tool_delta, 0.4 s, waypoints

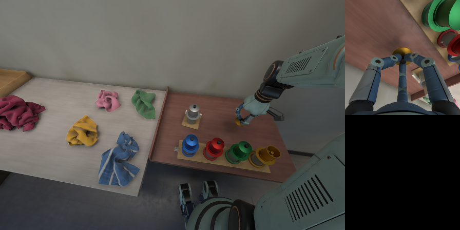R 346 465 319, 0 100 0, -99 0 -10, 10, tips 0 -11 147, 11 7 147, -13 8 146. Base. Camera 1426, 0 80 60, 100 0 0

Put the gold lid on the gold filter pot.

R606456469500501500490t500509496i489493493m510494494
